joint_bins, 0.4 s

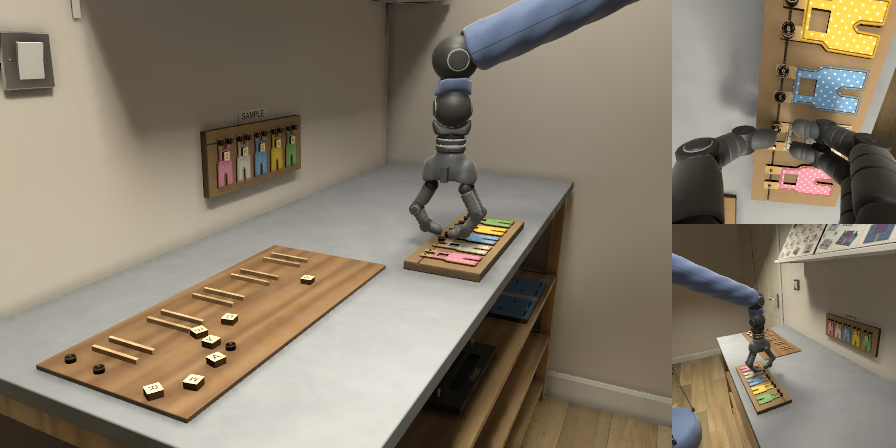R joints 95 62 -120 91 -65 2 -68, 724 -573 38, -1 0 -100, -99 -13 1, 15, tips 0 -20 159, 15 18 160, -15 17 160. Torso joints 773. Base. Camera 283 590 418, 50 -82 -28, -85 -52 1

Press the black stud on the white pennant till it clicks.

125 129 128 128 130 127 127 25 128 129 128 128 128 128 128 128 128 128 128 128 128
